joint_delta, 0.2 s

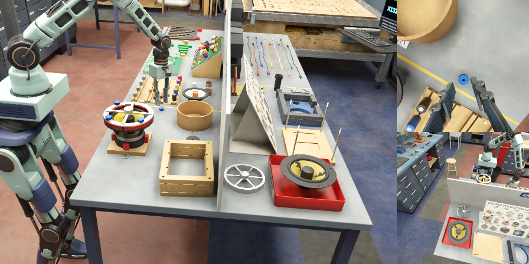R joints -28 48 12 93 -13 40 87, 467 316 55, 1 0 -100, -66 -75 0, 36. Torso joints 436. Base. Camera 757 -1196 831, -6 85 -53, 99 10 4

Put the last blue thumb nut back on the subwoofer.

R500512495501500487502500 B500500500
